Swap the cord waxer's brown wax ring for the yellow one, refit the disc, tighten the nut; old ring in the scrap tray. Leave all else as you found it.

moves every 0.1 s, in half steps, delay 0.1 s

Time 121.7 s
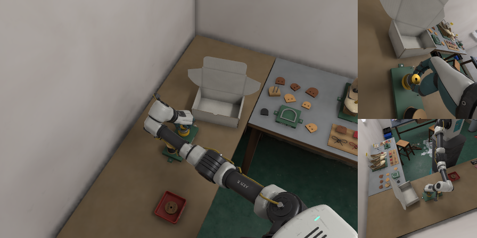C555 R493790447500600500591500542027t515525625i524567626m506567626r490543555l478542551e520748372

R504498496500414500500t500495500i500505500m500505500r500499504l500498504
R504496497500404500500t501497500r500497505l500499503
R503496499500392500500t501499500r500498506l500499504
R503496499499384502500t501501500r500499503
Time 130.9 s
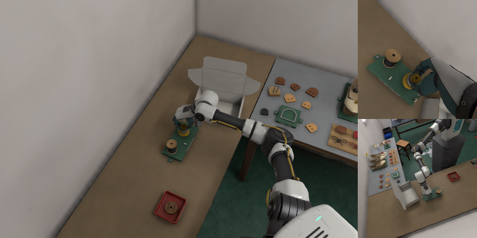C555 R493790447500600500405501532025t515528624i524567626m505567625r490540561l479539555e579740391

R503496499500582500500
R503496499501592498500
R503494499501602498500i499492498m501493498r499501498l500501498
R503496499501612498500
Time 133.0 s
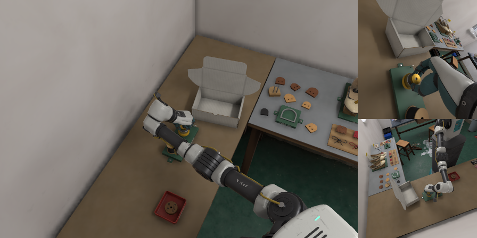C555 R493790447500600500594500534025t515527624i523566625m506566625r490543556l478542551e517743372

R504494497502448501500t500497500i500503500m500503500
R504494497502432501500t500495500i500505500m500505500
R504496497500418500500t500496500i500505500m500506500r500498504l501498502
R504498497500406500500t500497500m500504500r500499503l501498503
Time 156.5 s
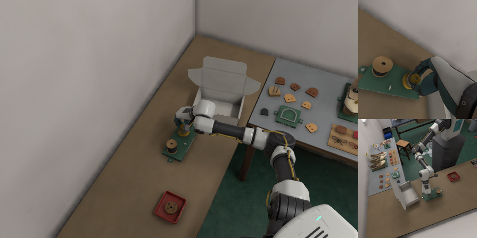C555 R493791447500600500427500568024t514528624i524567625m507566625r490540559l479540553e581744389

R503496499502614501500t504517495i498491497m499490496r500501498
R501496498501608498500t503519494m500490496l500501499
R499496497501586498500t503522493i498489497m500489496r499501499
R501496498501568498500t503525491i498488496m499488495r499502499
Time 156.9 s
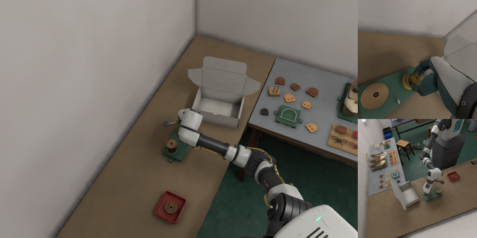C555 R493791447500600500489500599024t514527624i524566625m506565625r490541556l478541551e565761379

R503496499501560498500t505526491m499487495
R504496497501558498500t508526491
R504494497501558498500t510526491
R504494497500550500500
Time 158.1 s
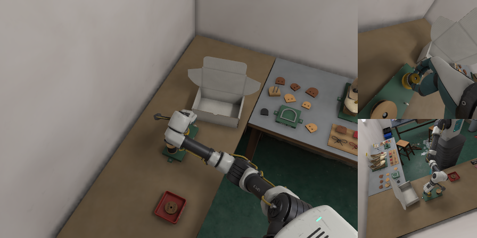C555 R494791446500600500527500596022t514528624i524567625m505563625r490543556l478542551e548765373

R496496498502526501500
R496494498502528501500
R496494498500528500500
R496494498500530500500t511526491
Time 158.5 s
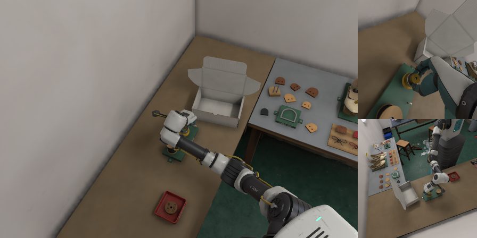C555 R494791446500600500543500590022t512528624i524567625m505564625r490543556l478542551e542764372

R496494498500530500500
R496494498500530500500
R496494498499530502500
R496494498501524503500
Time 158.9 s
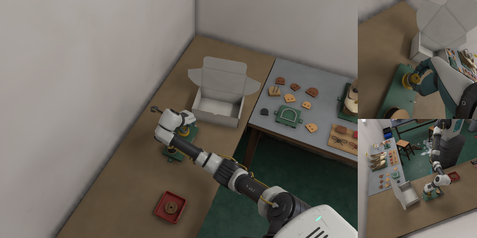C555 R493791446501600500560500580022t511529624i524567625m505564625r490543556l478542551e535762371

Rt513525491i497486496
hold
hold
R501496498500500500500t515525491m500488495
hold
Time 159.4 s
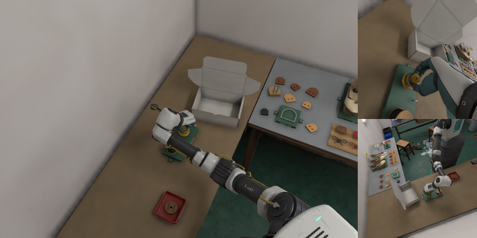C555 R493791446500600500567500575022t511529624i523567625m505565625r490543556l478542551e532760371

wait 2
Rt513523492i498486496m500490496
Rt506511497i499494498m500496498
R496494500t500499500i500501500m500501500
Rt500497500i500503500m500503500
Rt501495500i500504500m500504500
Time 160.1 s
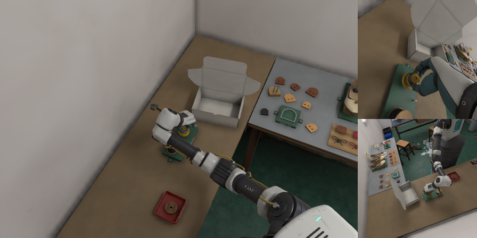C555 R494791446500600500567500575024t512528624i524568625m505565625r490543556l478542551e532760371

Rt502486500i500513500m500513500r500499502l500499501
R499496497t502484500i500515500m501518499r500498506l500499503
Rt502489500i500509500r500499505
Ri500502500m501506500r500499503l501498506
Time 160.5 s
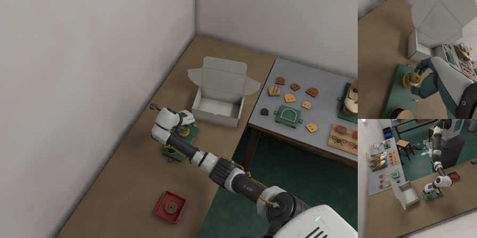C555 R493790446500600500567500574047t513516624i524580625m505577625r490542558l478541552e532759371

Rm501499500r500498504
Rl500500503
R503486499m500498500l500500502
R503472499r500500502
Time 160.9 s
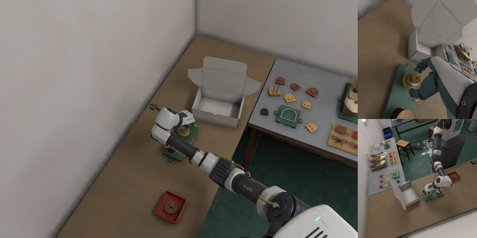C555 R493790446500600500567500575056t514512624i524582625m507583625r490539563l478539558e532760371

R502452496500494500500
R502440496500482500500r500501501l501500501
R502434496500472500500r500501501
R504438497500466500500
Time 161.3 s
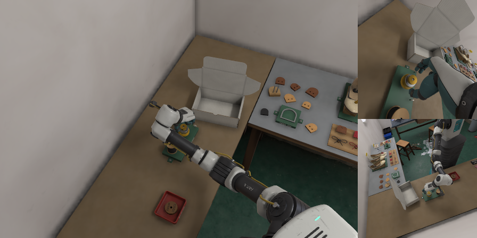C555 R493784446500600500563500578055t514512624i524582625m506582625r490539565l478539559e532758372

R502442496500462500500
R503444499502464501500
R501452498502468501500
R501462498499476502500
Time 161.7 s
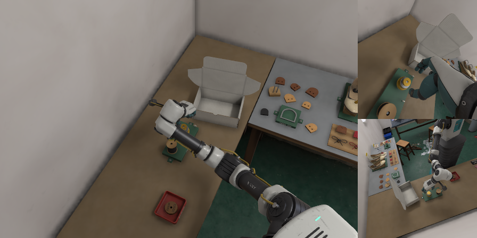C555 R493773446500600500543500590055t514512624i524582625m506582625r490540566l479539560e538758375

R502476496499486502500
R502488496500494500500
hold
hold
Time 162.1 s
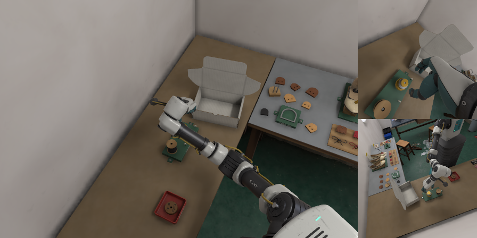C555 R493768446499600500532500595055t514512624i524582625m506582625r490540566l479539560e541757377

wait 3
R503496499
hold
R503496499
hold
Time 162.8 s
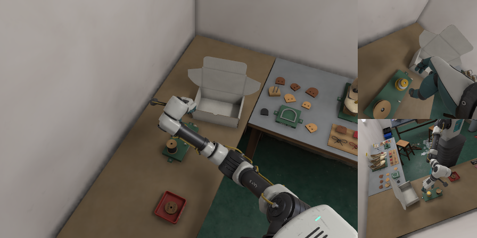C555 R493768446500600500532500595055t514512624i524582625m506582625r490540566l479539560e541757377

hold
hold
hold
hold
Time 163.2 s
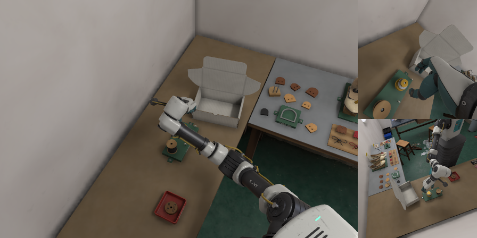C555 R493768446500600500532500595055t514512624i524582625m506582625r490540566l479539560e541757377

hold
hold
hold
hold
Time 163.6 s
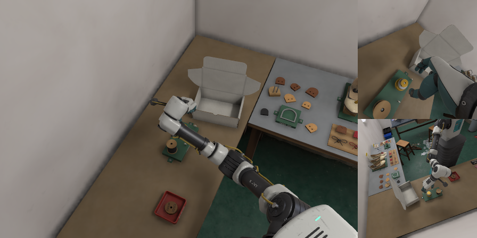C555 R493768446500600500532500595055t514512624i524582625m506582625r490540566l479539560e541757377

done
